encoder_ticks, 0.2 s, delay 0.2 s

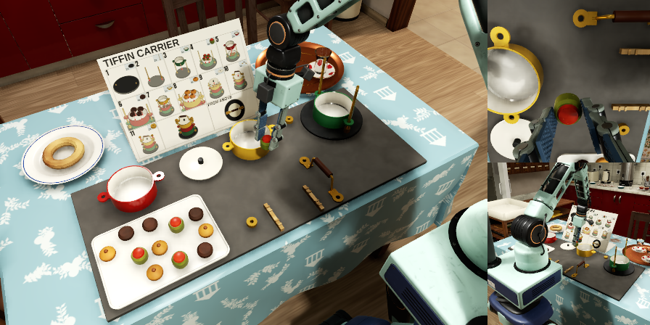R joints 3 41 19 99 -4 42 -92, 520 151 148, -4 17 -98, -96 -30 -1, 36. Torso joints 392. Base. Camera -50 495 829, 58 -28 -76, -46 -89 -2
2077,2518,2265,3174,2007,2523,996,36,392,0,0,2048

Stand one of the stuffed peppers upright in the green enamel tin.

2213,2552,2275,3091,1974,2624,744,33,391,0,0,2048
